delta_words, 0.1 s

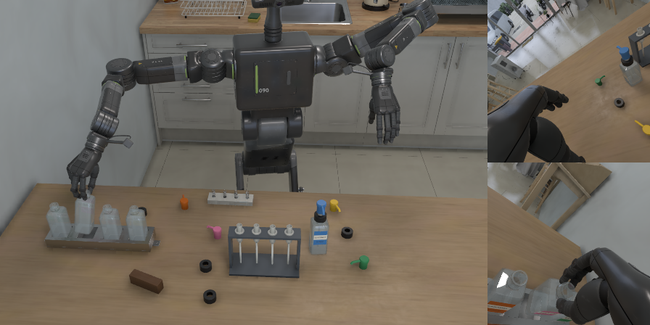R -510 959 1214, -18 97 -16, -37 -21 -91, 20, tips 15 28 125, 24 62 126, 6 63 125, -10 43 56, -22 42 51. L 396 827 1339, 0 100 0, -8 0 100, 96, tips 15 12 123, 21 -106 124, 4 -106 125, -13 -107 122, -28 -104 102. Base. Camera 2014, -1 57 82, 100 2 0

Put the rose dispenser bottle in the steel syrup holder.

R right 1 down 11 away 1 tipnear 1 cw 1 close 14t502516496i499491497m500495498r500500500l501500500 B500500500
